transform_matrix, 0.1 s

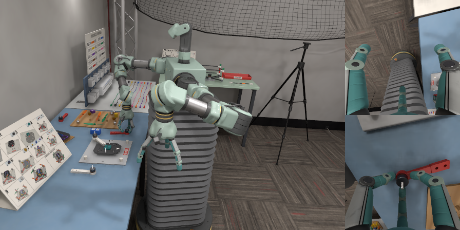R 332 -158 28, 0 0 -100, 66 -75 0, 39, tips 0 -27 147, 24 14 147, -24 13 147. L 204 579 304, 0 0 -100, 99 15 0, 142, tips 0 82 147, 71 -41 147, -71 -41 147. Base. Camera 321 1330 810, -17 -90 -41, -98 16 6
right matrix: 0.754 0.656 -0.003 0.332 0.657 -0.754 0.002 -0.158 -0.001 -0.004 -1.000 0.028; gripper: 0.039; thumb: 0.000 -0.027 0.147; index: 0.024 0.014 0.147; middle: -0.024 0.013 0.147
left matrix: -0.151 0.989 0.001 0.204 0.989 0.151 0.000 0.579 0.000 0.001 -1.000 0.304; gripper: 0.142; thumb: 0.000 0.082 0.147; index: 0.071 -0.041 0.147; middle: -0.071 -0.041 0.147
base: 0.000 0.000 0.000

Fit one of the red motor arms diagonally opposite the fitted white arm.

right matrix: 0.754 0.657 -0.001 0.332 0.657 -0.754 0.003 -0.157 0.002 -0.003 -1.000 0.027; index: 0.023 0.014 0.147
left matrix: -0.151 0.988 0.001 0.204 0.988 0.151 0.000 0.579 0.000 0.001 -1.000 0.304
